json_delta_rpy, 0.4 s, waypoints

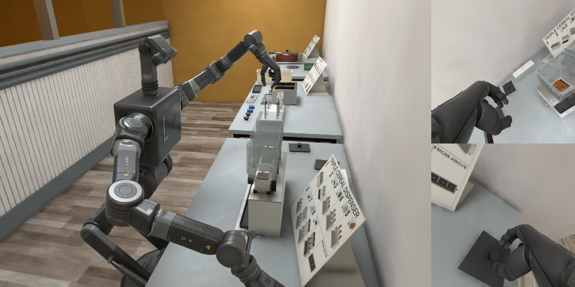R 553 -536 67, 0 0 -100, 99 -16 0, 37, tips 15 21 125, 24 73 126, 7 73 126, -10 40 66, -22 39 59. L 440 403 453, -12 -1 -99, -99 3 12, 23, tips 15 -27 124, 24 -66 125, 6 -66 125, -10 -40 66, -22 -39 60. Base. Camera 592 -1166 831, -24 88 -40, 97 25 -4

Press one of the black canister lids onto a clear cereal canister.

{"right": {"position": {"x": 3.1, "y": 0.9, "z": -18.2}, "thumb": {"thumb_x": 0.2, "thumb_y": 0.1, "thumb_z": 0.0}, "ring": {"ring_x": 0.0, "ring_y": 0.9, "ring_z": -0.1}, "little": {"little_x": 0.2, "little_y": 0.0, "little_z": 0.1}}, "left": {"position": {"x": -0.1, "y": -0.2, "z": 0.1}, "rotation": {"roll": -0.1, "pitch": 0.3, "yaw": 0.2}, "grip": 0.25, "thumb": {"thumb_x": 0.1, "thumb_y": 0.1, "thumb_z": -0.1}, "index": {"index_x": 0.2, "index_y": -0.4, "index_z": -0.1}, "middle": {"middle_x": 0.0, "middle_y": -0.1, "middle_z": 0.0}, "little": {"little_x": 0.2, "little_y": 0.1, "little_z": 0.0}}, "base": {"forward": 0.1, "left": -0.3, "turn_left": 0.0}}
